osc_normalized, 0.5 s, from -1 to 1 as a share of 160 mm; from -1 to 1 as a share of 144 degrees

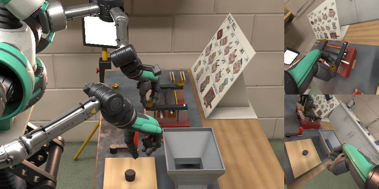R 415 -270 202, 0 0 -100, 82 57 0, 18, tips 15 31 124, 23 63 125, 6 64 125, -10 40 66, -21 39 60. L 453 72 147, 1 -2 -100, -62 -79 1, 21, tips 14 -28 125, 24 -63 126, 7 -64 126, -10 -40 66, -21 -39 59. Base. Camera 385 -1152 858, 3 87 -49, 100 -4 0

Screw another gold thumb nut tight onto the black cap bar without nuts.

[0.000, 0.000, 0.000, 0.000, 0.000, 0.000, 0.62, 0.000, 0.000, 0.000, 0.000, 0.000, 0.000, 0.000, 0.000, 0.000, 0.000, 0.000, 0.000, 0.000, 0.000, 0.000, 0.000, -0.002, 0.000, -0.001, -0.001, -0.100, 0.96, 0.017, -0.133, -0.047, -0.010, 0.070, -0.025, -0.005, 0.043, -0.028, 0.001, -0.004, -0.029, 0.004, 0.000, -0.021, 0.000, 0.000, 0.000]
